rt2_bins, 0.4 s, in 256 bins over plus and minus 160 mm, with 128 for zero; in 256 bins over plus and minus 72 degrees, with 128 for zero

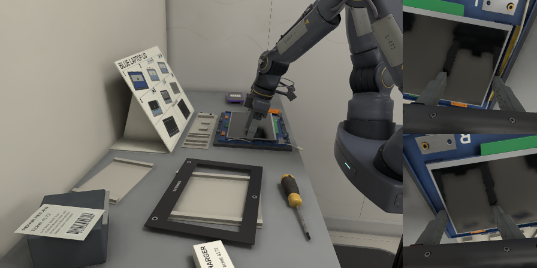R 460 -220 42, 42 5 -91, 4 100 7, 71. L 466 -26 39, 24 -6 -97, -6 100 -8, 71. Base. Camera 496 910 396, 13 -92 -37, -99 -14 1

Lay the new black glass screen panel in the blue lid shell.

0 128 128 127 128 132 129 93 128 127 127 129 133 129 93 128 128 128
